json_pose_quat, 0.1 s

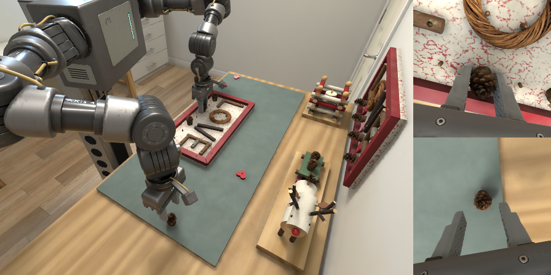R 459 -499 93, 0 0 -100, -26 -97 0, 45. L 429 38 41, 0 0 -100, -26 -97 0, 29. Base. Camera 619 -780 630, -15 72 -68, 98 21 0
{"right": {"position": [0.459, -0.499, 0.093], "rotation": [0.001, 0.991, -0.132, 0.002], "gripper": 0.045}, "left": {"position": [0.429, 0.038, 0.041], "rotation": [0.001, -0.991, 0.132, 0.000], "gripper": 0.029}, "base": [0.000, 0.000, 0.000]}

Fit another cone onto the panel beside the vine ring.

{"right": {"position": [0.459, -0.498, 0.093], "rotation": [0.001, 0.991, -0.132, 0.003]}, "left": {"position": [0.429, 0.038, 0.038], "rotation": [0.000, -0.991, 0.132, -0.001], "gripper": 0.000}}
